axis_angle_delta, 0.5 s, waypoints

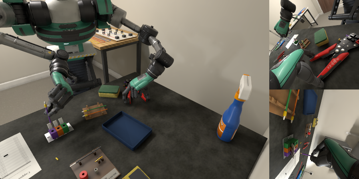R 576 -147 109, 52 -71 -47, 81 59 0, 0, tips 15 40 124, 16 54 126, 6 44 67, -10 41 60, -21 40 55. L 519 206 17, 1 -3 -100, 23 97 -2, 94, tips 15 8 124, 23 -102 125, 6 -101 125, -10 -40 66, -21 -39 59. Base. Camera 1059 -67 457, -76 36 -54, 43 90 0

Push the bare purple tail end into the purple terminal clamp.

right position: 0.3 -0.4 -2.0; rotation: 0.61 -0.76 -0.19 5.2; gripper: 0.1; thumb: 0.1 0.6 -0.1; index: 0.1 -0.6 -0.2; middle: 0.0 0.0 0.0; ring: 0.1 0.0 -0.1; little: 0.0 0.0 0.0
left position: -0.1 0.0 0.0; rotation: -0.48 0.28 -0.83 0.8; thumb: 0.0 0.0 0.0; index: 0.0 0.0 0.0; middle: 0.0 0.0 0.0; little: -0.1 0.0 0.0
base: 0.0 0.0 0.0
